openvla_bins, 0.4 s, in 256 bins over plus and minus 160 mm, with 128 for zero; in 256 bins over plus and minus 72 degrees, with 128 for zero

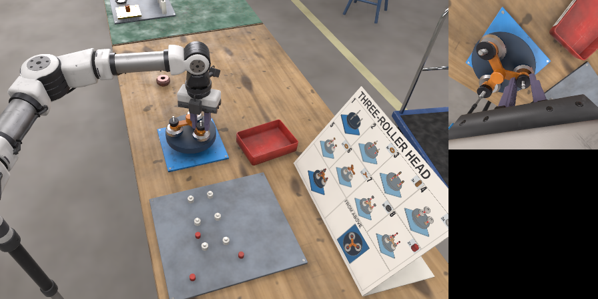R -68 -72 1087, 0 69 72, 96 20 -19, 27. Base. Camera 842, 1 -69 -72

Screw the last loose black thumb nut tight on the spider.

128 128 128 128 128 128 86 128 128 128
